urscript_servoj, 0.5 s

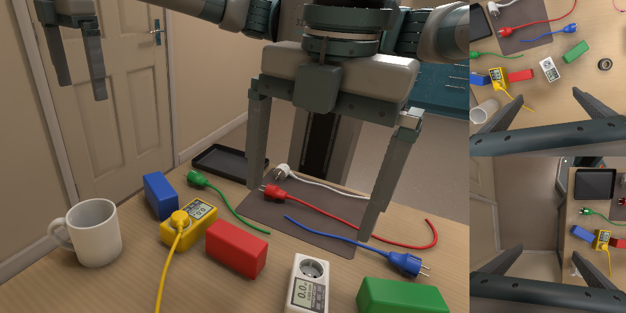R joints 107 42 -95 86 -78 97 -135, 662 -289 250, 0 0 -100, 0 100 0, 128. L joints 102 35 -91 82 -81 97 -132, 685 229 229, 0 0 -100, 0 100 0, 128. Torso joints 654. Camera 956 313 434, -72 -50 -49, -59 80 5
servoj([1.8653, 0.7301, -1.6626, 1.5081, -1.3610, 1.6867, -2.3611]) # right
rq_move(0) # right
servoj([1.7795, 0.6044, -1.5910, 1.4372, -1.4159, 1.6887, -2.3013]) # left
rq_move(0) # left
set_torso([0.654])

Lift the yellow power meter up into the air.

servoj([1.8650, 0.7302, -1.6626, 1.5064, -1.3605, 1.6874, -2.3628]) # right
servoj([1.7696, 0.6090, -1.5888, 1.5602, -1.4691, 1.6216, -2.1882]) # left
rq_move(99) # left
